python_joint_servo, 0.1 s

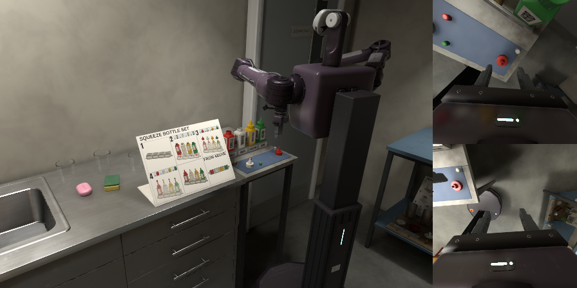R joints 130 53 -132 124 -71 14 -40, 402 -241 207, 0 0 -100, 26 -97 0, 64. L joints 98 5 -110 94 -70 6 38, 419 -34 119, 0 0 -100, 63 -78 -1, 56. Torso joints 872. Base. Camera -947 912 751, 85 -36 -39, -38 -92 1
right.servo_j([2.267, 0.926, -2.296, 2.162, -1.235, 0.250, -0.706])
right.gripper.move(0.064)
left.servo_j([1.709, 0.093, -1.921, 1.645, -1.227, 0.112, 0.657])
left.gripper.move(0.056)
torso.move(0.872)
base.move(0.000, 0.000, 0.000)

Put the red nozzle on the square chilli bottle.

right.servo_j([2.266, 0.925, -2.295, 2.161, -1.235, 0.250, -0.705])
left.servo_j([1.645, 0.088, -1.928, 1.651, -1.211, 0.045, 0.799])
